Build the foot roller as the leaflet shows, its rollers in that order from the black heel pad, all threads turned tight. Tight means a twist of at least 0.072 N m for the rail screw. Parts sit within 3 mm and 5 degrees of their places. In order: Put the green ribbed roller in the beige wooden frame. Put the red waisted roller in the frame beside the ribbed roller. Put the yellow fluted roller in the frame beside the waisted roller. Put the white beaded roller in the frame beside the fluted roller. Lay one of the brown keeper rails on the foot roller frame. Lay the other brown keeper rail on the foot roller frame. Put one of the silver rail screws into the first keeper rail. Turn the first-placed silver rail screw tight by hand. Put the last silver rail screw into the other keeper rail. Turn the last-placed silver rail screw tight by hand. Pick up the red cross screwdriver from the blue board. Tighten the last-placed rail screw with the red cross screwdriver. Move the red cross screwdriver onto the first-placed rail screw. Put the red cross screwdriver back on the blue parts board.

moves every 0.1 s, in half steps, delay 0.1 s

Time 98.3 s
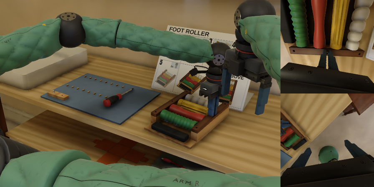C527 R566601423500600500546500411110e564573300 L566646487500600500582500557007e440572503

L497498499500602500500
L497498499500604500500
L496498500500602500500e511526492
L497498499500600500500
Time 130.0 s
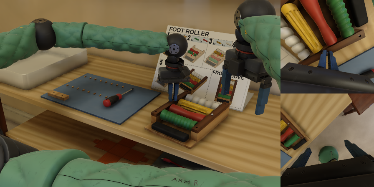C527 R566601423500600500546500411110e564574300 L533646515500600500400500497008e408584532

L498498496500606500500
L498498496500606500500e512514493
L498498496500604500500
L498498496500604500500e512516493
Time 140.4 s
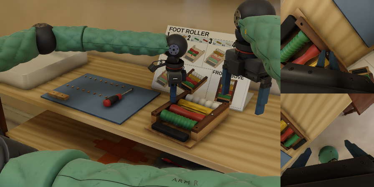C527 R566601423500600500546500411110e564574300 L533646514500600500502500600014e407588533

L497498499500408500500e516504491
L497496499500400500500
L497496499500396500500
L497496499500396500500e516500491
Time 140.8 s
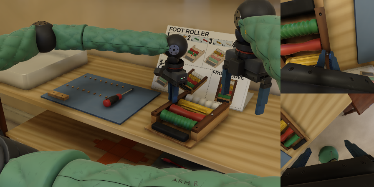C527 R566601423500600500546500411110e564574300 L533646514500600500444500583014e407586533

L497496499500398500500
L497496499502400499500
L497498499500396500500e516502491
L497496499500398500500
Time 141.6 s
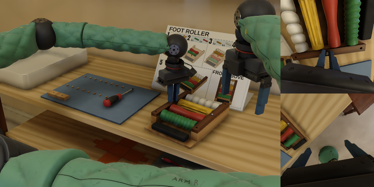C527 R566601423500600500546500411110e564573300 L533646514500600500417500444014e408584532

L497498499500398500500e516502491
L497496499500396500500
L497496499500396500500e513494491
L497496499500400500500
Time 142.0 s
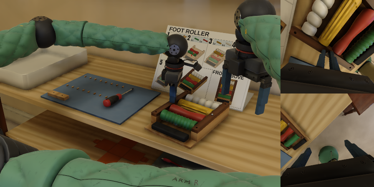C527 R566601423500600500546500411110e564573300 L533646514500600500481500402014e408582532

L498494501500398500500
L497498499499400498500e512502493
L497498499500398500500
L497496499500398500500e513496491
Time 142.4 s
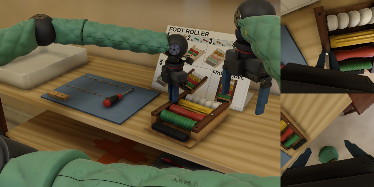C527 R566601423500600500546500411110e564574300 L533646514500600500555500417014e408579532

L497496499500396500500
L496496500502398499500e511494492
L497496499502398499500
L497496499499398498500e513492491
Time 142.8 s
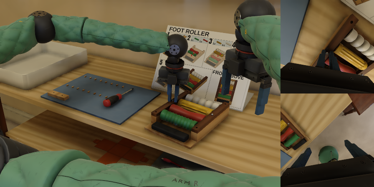C527 R566601423500600500546500411110e564574300 L533646514500600500598500480014e408576531

L497498499499398498500
L498494501500400500500
L497496499500398500500e517496489
L497498499500398500500
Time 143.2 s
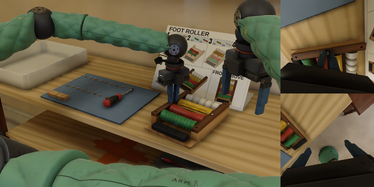C527 R566601423500600500546500411110e564574300 L533646514500600500584500555014e408573530

L497496499500422500500e515496490
L497496499500464500500
hold
hold
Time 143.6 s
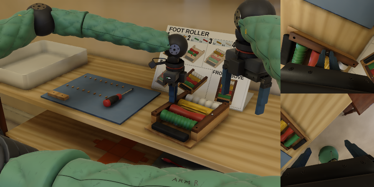C527 R566601423500600500546500411110e564574300 L533646514500600500544500590014e409569529

hold
L497496499500502500486
hold
hold
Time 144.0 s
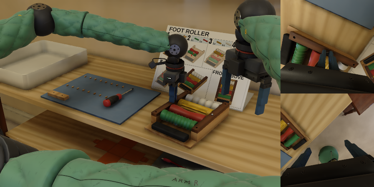C527 R566601423500600500546500411110e564574300 L533646514500600500543500590008e409570529

L497496499
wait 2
L497496499499522498500
L497496499499564498500e511524499
L497496499500592500500
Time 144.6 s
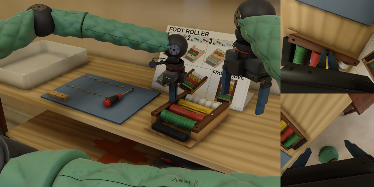C527 R566601423500600500546500411110e564574300 L533646514500600500555500584008e408570529

L497496499500602500500e512528498
L497496499500602500500
L497496499500602500500e514528497
L498496501500602500500
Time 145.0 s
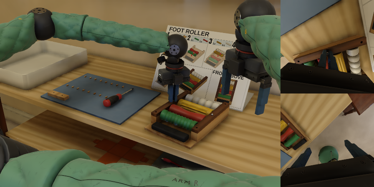C527 R566601423500600500546500411110e564574300 L533646514500600500598500522008e408574530

L498496501499602498500e514524497
L498496501499602498500
L498496501500602500500e512524496
L499496498500602500500
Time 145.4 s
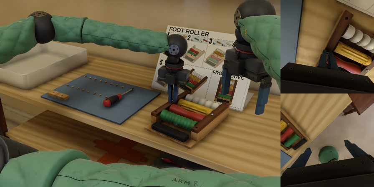C527 R566601423500600500546500411110e564574300 L533646514500600500590500456008e408577531

L499496498500604500500e515522494
L499496498499602498500
L499496498499602498500e515518494
L499496498502602499500
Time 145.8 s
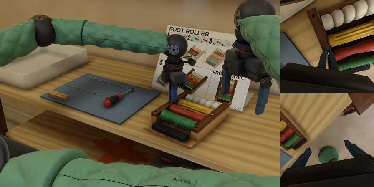C527 R566601423500600500546500411110e564574300 L533646514500600500522500402008e408580532

L499496498502600499500e515520494
L499496498500602500500
L499496498499602498500e513520495
L499496498499604498500
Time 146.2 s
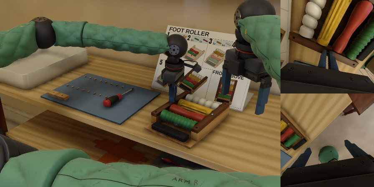C527 R566601423500600500546500411110e564573300 L533646514500600501448500415008e408582532

L499496498500602500500e512516493
L498496496500602500500
L498496496500602500500e512514493
L498496496500604500500
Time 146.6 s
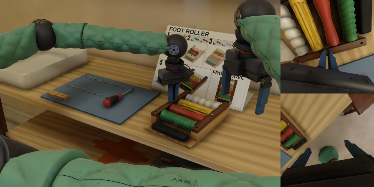C527 R566601423500600500546500411110e564574300 L533646514500600500403500477008e407584532

L498496496500602500500e512514493
L498496496498602501500
L498496496498602501500e514516492
L498496496500602500500
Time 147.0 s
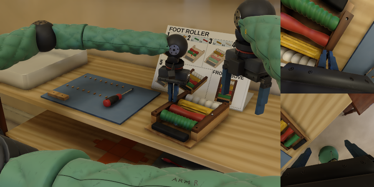C527 R566601423500600500546500411110e564574300 L533646514500600500414499551008e408586532

L496496497499604498500e515516494
L496496497499602498500
L496496497500602500500e512514493
L496496497500580500500
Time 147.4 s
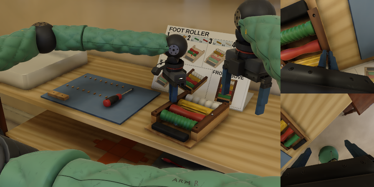C527 R566601423500600500546500411110e564574300 L533646514500600501476500597008e407587533

L496496497498536501500
hold
hold
L496496497500500500510
L496496497500500500506
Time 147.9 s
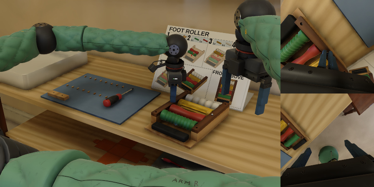C527 R566601423500600500546500411110e564574300 L533646514500600500502500600008e407588533

hold
L497496499
hold
hold
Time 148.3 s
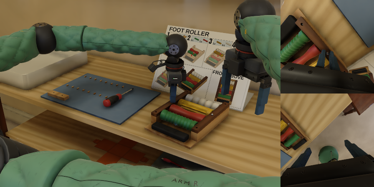C527 R566601423500600500546500411110e564574300 L533646514500600500502500600014e407588533

L497498499500492500500
L497496499500456500500
L497496499500418500500e516502491
L497498499500400500500
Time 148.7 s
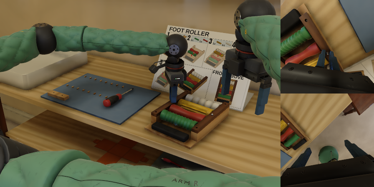C527 R566601423500600500546500411110e564574300 L533646514500600500479500598014e408588533

L497496499500400500500e510500493
L497496499500400500500
L498494501502400499500e516498491
L497496499500400500500
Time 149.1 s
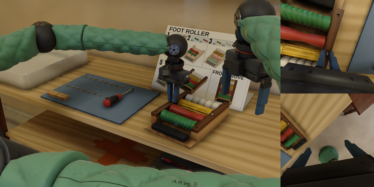C527 R566601423500600500546500411110e564574300 L533646514500600500422500563014e408587533

L497496499500398500500e510500493
L497498499500398500500
L497496499500398500500e516500491
L497498499500398500500
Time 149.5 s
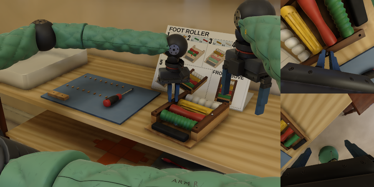C527 R566601423500600500546500411110e564574300 L533646514500600500402500480014e408585532

L497496499500398500500e516502491
L497496499500398500500
L498496501500398500500e511498492
L497498499500398500500
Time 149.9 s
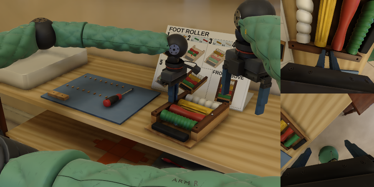C527 R566601423500600500546500411110e564574300 L533646514500600500444500417014e408583532

L497496499500398500500e516500491
L497496499500400500500
L497496499500398500500e511496492
L497496499500396500500
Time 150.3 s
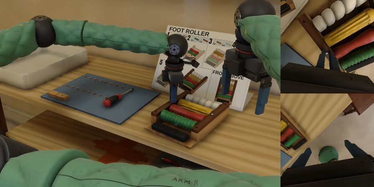C527 R566601423500600500546500411110e564573300 L533646514500600500519500402014e408581532

L497494499502398499500e511496492
L497498499500398500500
L497496499499398498500e516498491
L497496499499396498500
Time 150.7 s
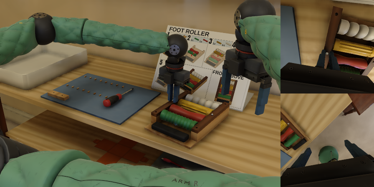C527 R566601423500600500546500411110e564574300 L533646514500600500583500444014e408578531

L496496500500398500500e513494491
L496498502500400500500
L499496498500398500500e515496490
L497498499500398500500
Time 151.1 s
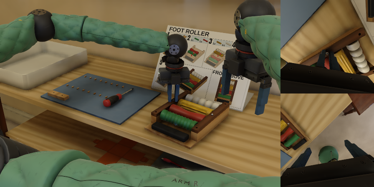C527 R566601423500600500546500411110e564574300 L533646514500600500598500518014e408575531

L497496499500398500500e515494490
L497496499500396500500
L497496499502406499500e515496490
L497496499502440499500
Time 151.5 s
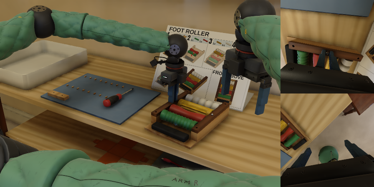C527 R566601423500600500546500411110e564574300 L533646514500600500558500581014e408572530

hold
hold
L496498502500500500500
L497498499500500500486
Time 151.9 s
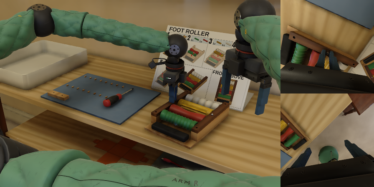C527 R566601423500600500546500411110e564574300 L533646514500600500543500590014e409570529

L497496499
L497496499
hold
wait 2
L497496499500506500500
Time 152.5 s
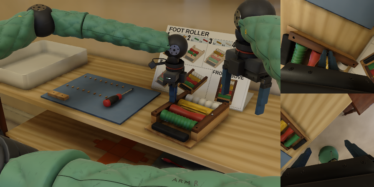C527 R566601423500600500546500411110e564574300 L533646514500600500543500590008e409571530

L497496499500544500500e513516495
L497496499500582500500
L497496499500598500500e511528499
L497496499499602498500
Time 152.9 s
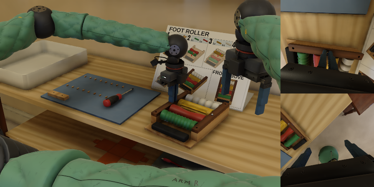C527 R566601423500600500546500411110e564574300 L533646514500600501570500572008e408572530

L497496499500600500500e514526497
L497496499500600500500
L497496499500602500500e512522496
L498496501500602500500
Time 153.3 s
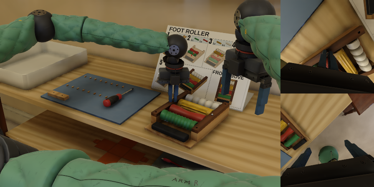C527 R566601423500600500546500411110e564574300 L533646514500600500600500492008e408576531

L498496501500602500500e512524496
L498496501500602500500
L500496500500604500500e515522494
L499496498500602500500
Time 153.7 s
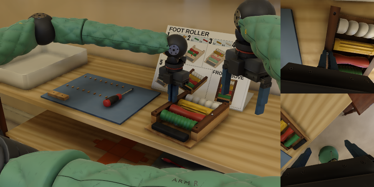C527 R566601423500600500546500411110e564574300 L533646514500600500565500424008e408579532

L499496498500602500500e515522494
L499496498500604500500
L499496498500602500500e512518493
L499496498499602498500
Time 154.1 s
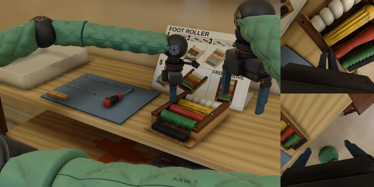C527 R566601423500600500546500411110e564573300 L533646514499600500493500400008e408582532

L499496498499602498500e509514495
L499496498500604500500
L499496498500602500500
L498496496499602498500e509516495
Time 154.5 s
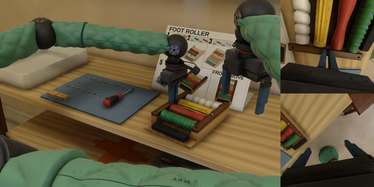C527 R566601423500600500546500411110e564574300 L533646514499600500425500434008e408583532

L498496496499604498500
L498496496500600500500
L498494496500604500500e512516493
L498494496500602500500
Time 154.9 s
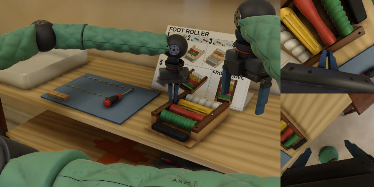C527 R566601423500600500546500411110e564574300 L533646514500600500400500506008e408585532

L496494497500602500500e511516494
L496494497500602500500
L496494497500604500500e512512493
L496494497498602501500
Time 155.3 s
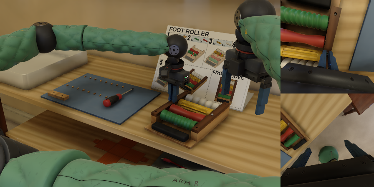C527 R566601423500600500546500411110e564574300 L533646514500600501434499575008e407587533

L496494497498602501500e514514492
L498494496500596500500
L497494499500560500500
hold
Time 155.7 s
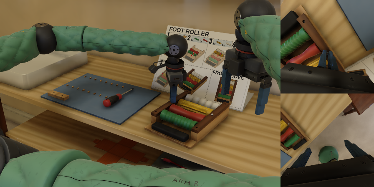C527 R566601423500600500546500411110e564574300 L533646514500600501498499600008e408588533

L497494499
L497494499500500500500
hold
L497494499500500500510
L497494499500500500506
hold
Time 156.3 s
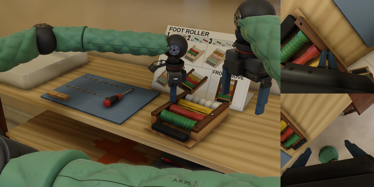C527 R566601423500600500546500411110e564574300 L533646514500600500502500600011e408588533

hold
hold
hold
L497498499499492498500
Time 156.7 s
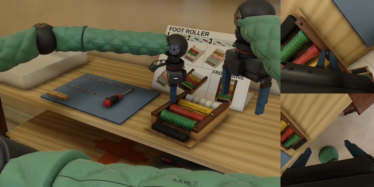C527 R566601423500600500546500411110e564574300 L533646514500600500502500600014e408588533

L497498499499456498500e512500493
L497496499500420500500
L497494499500402500500
L497498499500398500500e514506492
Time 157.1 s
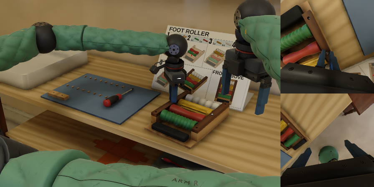C527 R566601423500600500546500411110e564574300 L533646514500600500470500596014e408587533

L497498499500398500500
L499496498500396500500e511498492
L497496499500398500500
L497494499500398500500e516498491
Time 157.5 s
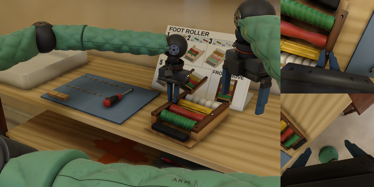C527 R566601423500600500546500411110e564574300 L533646514500600500412500547014e407586533

L497496499500398500500
L497496499500398500500
L497498499500400500500e516502491
L497496499500396500500
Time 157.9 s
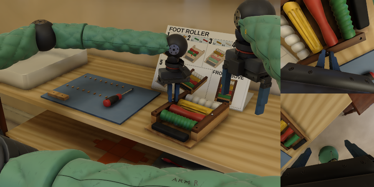C527 R566601423500600500546500411110e564574300 L533646514500600500404500472014e407585533

L497494499500396500500e511494492
L497498499500396500500
L497496499500398500500
L497498499500398500500e511500492
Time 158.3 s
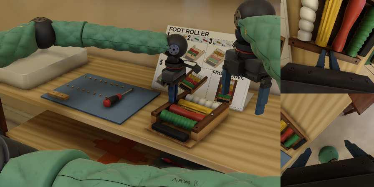C527 R566601423500600500546500411110e564574300 L533646514500600500453500412014e408582532

L498498501500396500500
L497494499500400500500e511498492
L497494499500398500500
L497496499500396500500e511496492
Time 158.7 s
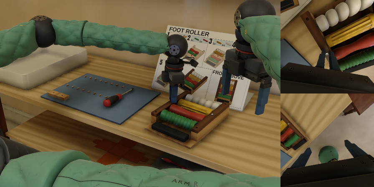C527 R566601423500600500546500411110e564574300 L534646514500600500527500404014e408581532

L497500499500400500500
L497496499500400500500e511498492
L497496499499398498500
L497496499500398500500e513496491
